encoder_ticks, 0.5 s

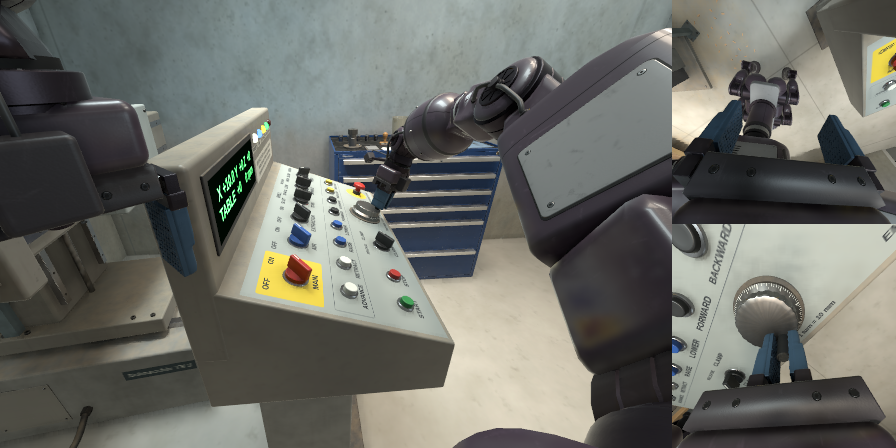R joints -51 127 26 51 -14 65 -43, 626 -712 966, 24 24 -94, 3 -97 -24, 14. L joints 129 36 -62 113 -67 98 -71, 453 -77 1160, 0 0 -100, 0 -100 0, 94. Torso joints 143. Camera 249 -70 1273, 57 -68 -45, -77 -64 0
1473,3492,2346,2627,1888,2789,1561,14,3510,2457,1347,3330,1290,3167,1241,94,143

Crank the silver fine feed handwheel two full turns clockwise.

1475,3490,2346,2630,1887,2791,1561,32,3511,2458,1348,3330,1290,3167,1242,94,143
